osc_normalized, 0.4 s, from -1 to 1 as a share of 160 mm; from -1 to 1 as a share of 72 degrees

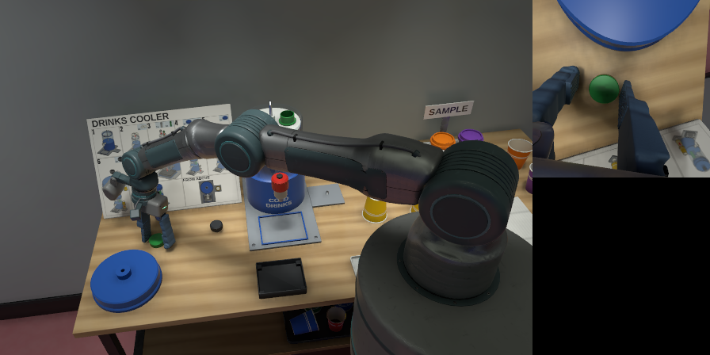R 589 522 18, -8 17 -98, 69 72 7, 62. Base. Camera -355 441 936, 74 -22 -64, -33 -94 -6

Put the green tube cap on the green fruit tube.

[-0.008, -0.006, -0.007, 0.000, 0.000, 0.000, 0.50, 0.000, 0.000, 0.000]
